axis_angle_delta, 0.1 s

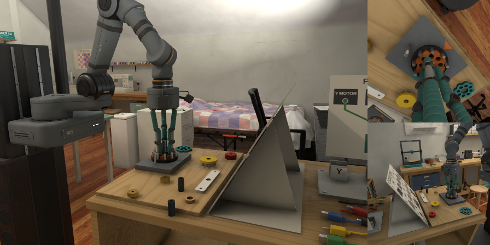R 481 51 63, 0 0 -100, -100 3 0, 22. Base. Camera 891 -716 330, -40 90 -20, 92 40 -2

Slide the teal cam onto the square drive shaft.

position: 0.0 0.0 0.0; gripper: 3.8
base: 0.0 0.0 0.0
